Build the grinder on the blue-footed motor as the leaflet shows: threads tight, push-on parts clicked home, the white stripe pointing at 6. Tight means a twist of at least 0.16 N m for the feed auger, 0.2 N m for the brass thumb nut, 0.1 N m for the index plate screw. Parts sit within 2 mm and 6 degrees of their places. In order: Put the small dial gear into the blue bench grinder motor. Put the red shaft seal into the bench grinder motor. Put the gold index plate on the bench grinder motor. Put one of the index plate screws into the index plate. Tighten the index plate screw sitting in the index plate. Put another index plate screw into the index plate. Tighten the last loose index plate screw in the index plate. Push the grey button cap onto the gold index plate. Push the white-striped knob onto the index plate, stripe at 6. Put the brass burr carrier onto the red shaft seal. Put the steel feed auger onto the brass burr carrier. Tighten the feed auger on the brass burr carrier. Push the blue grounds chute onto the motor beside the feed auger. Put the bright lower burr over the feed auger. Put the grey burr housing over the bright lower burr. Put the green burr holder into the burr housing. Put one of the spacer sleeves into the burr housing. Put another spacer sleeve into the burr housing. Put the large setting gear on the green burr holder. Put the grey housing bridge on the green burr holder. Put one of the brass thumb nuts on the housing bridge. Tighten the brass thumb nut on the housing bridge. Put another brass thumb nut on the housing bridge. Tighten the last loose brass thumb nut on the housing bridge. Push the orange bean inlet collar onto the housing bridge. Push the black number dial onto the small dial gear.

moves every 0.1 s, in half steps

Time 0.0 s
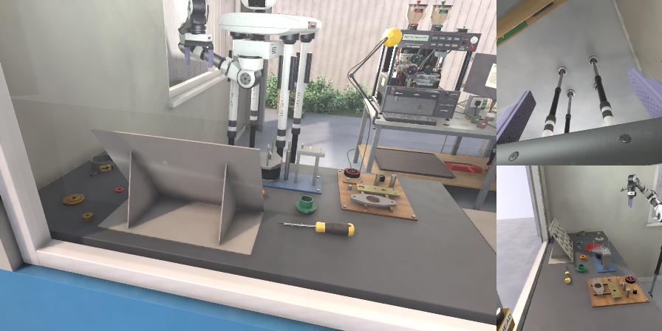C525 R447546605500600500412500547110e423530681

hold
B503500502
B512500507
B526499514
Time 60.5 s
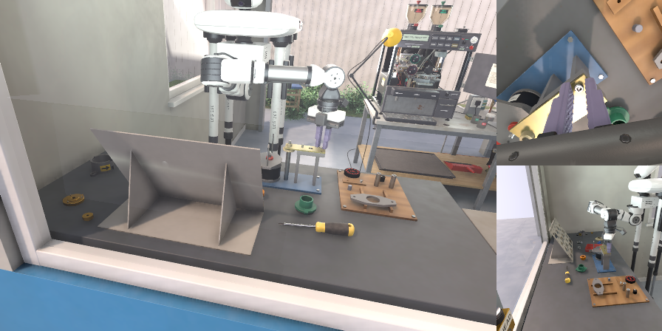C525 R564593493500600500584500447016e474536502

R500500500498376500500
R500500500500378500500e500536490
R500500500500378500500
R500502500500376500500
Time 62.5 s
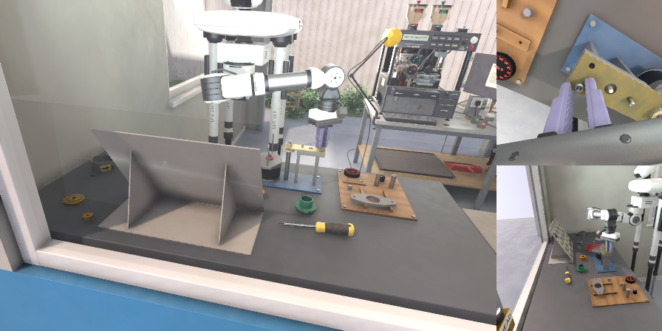C525 R564592493500600500419500441016e475548499

R500502500500378500500
R500500500498404500500
R500500500498448500500
hold
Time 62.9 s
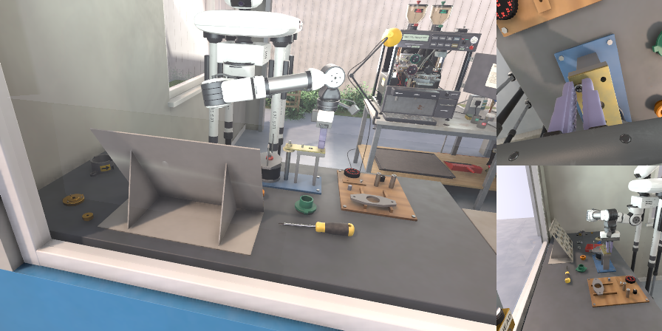C525 R564593493500600500472500404009e475552498

hold
hold
hold
hold
R500500500500550500500
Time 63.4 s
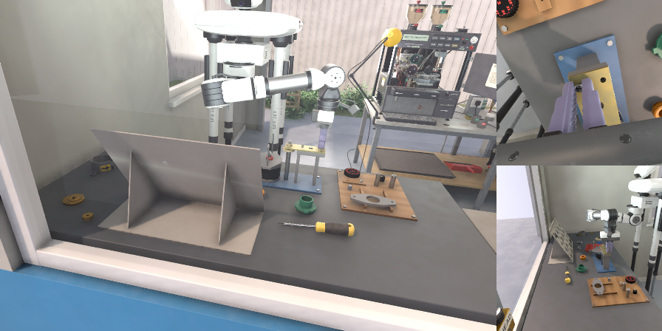C525 R564593493500600500471500404009e475552498

R500500500500598500500
R500500500500624500500
R500500500500624500500
R500500500500626500500
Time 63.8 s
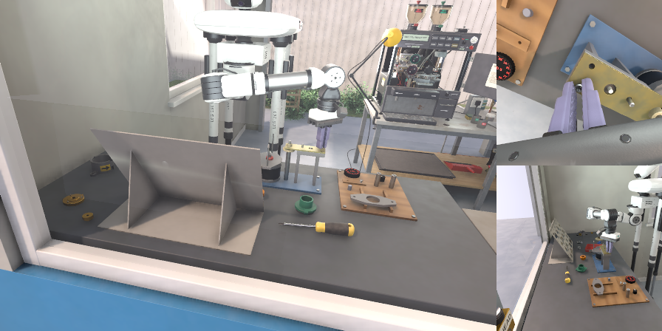C525 R564593493500600500409500459009e475547499

R500500500500626500500
R500500500500626500500
R500500500500624500500
R500500500500624500500
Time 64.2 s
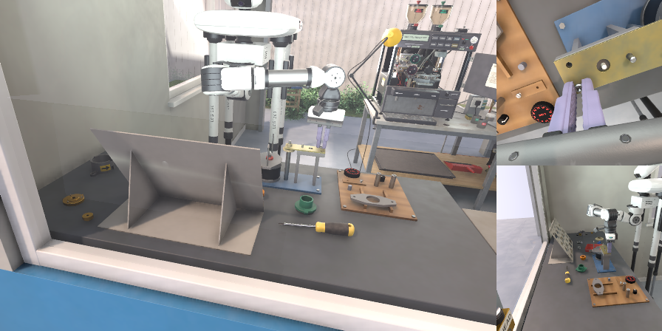C525 R564593493500600500406500535009e474542500

R502500500500624500500
R500500500500626500500
R502500500500626500500
R500500500500626500500
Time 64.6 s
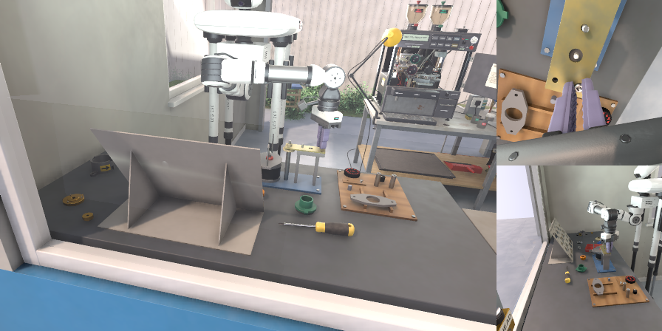C525 R564593493500600500478500598009e474536502

R500500500500624500500e498496502
R500500500500624500500
R500500500500626500500e500506498
R500500500500626500500e500504498
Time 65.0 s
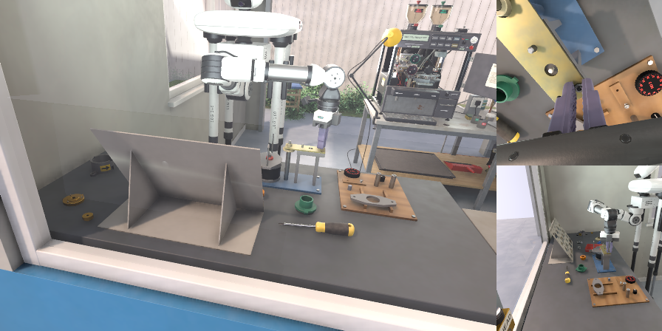C525 R564593493500600500562500579009e474534503

R500500500500624500500
R500500500500624500500e502500500
R500500500500626500500e500502500
R500500500500626500500e500504498
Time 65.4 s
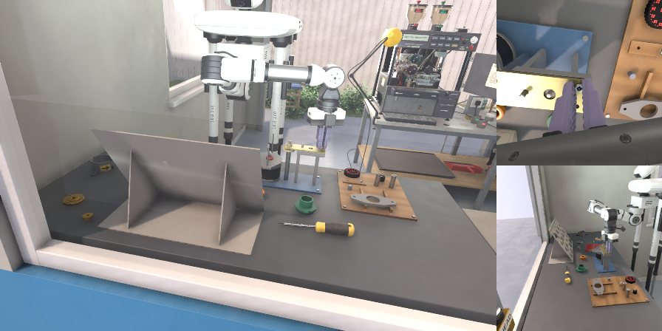C525 R564593493500600500600500503009e474534503

R500500500500626500500e500500500
R500500500500626500500
R500500500500626500500e500502500
R500500500500624500500e500504498
